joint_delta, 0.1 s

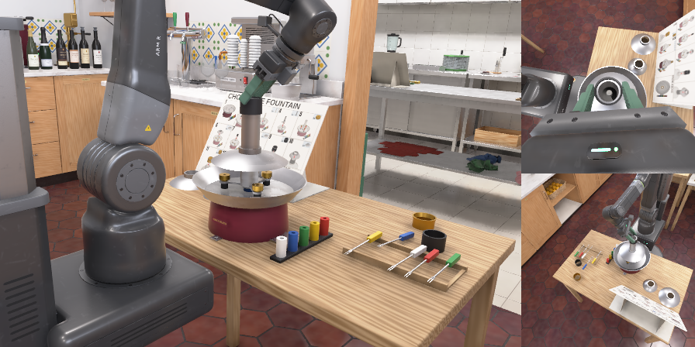R joints 7 16 84 36 95 67, 426 32 1081, -16 61 -78, 97 25 -1, 50. Torso joints 399. Base. Camera -366 -697 1219, 72 63 -29, 67 -75 3

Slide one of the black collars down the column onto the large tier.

R500519530498460472490 B500500500
